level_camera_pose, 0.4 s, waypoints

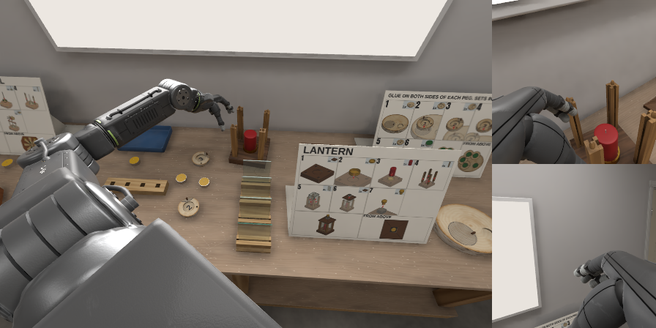R 453 -39 145, -31 62 72, 73 -33 60, 81, tips 13 -10 103, 18 89 104, 3 89 105, -11 90 102, -24 88 86. L -64 489 590, 50 86 -9, -24 3 -97, 76, tips 12 7 104, 20 -82 106, 5 -82 105, -8 -34 56, -18 -33 50. Base. Head 39 51. Camera 706, 0 78 63, 100 0 0
R613490286469562572573467560081t500500500i500500500m500500500r500500500l500500500 L484622397550586491476503403076t500500500i500500500m500500500r500500500l500500500 B500500500 E500500

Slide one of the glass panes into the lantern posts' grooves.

L498622377529596496487500401049t500488501i500517499m500519500
